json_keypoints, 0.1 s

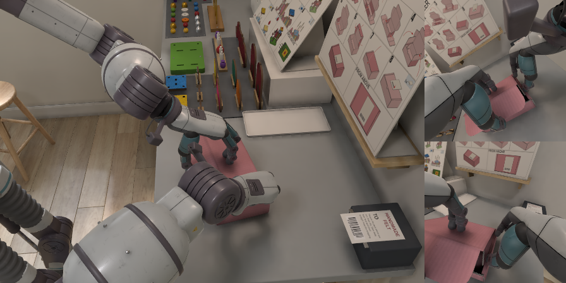R 655 -118 83, -8 42 -90, 98 20 0, 34, tips 21 20 153, 22 94 154, 8 54 90. L 577 -36 133, 6 4 -100, -97 -22 -7, 76, tips 21 -7 153, 30 -104 155, 6 -104 155. Base. Camera 554 -675 775, 3 74 -67, 100 -7 -2
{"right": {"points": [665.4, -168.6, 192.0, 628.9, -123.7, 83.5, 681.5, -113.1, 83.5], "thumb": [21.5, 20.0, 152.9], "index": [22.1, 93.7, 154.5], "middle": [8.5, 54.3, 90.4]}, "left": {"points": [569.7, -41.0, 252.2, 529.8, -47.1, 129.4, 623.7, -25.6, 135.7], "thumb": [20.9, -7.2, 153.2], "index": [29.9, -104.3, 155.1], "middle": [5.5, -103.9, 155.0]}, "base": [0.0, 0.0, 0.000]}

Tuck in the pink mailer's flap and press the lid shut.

{"right": {"points": [662.4, -164.8, 175.8, 627.6, -119.9, 67.0, 678.3, -110.1, 67.1], "thumb": [21.1, 20.9, 153.0], "index": [21.4, 92.7, 154.2], "middle": [8.4, 54.2, 90.7]}, "left": {"points": [567.3, -41.7, 241.6, 544.5, -43.8, 116.9, 623.1, -25.8, 128.9], "thumb": [21.9, -14.3, 153.2], "index": [30.4, -104.1, 154.4], "middle": [5.5, -103.8, 154.3]}}
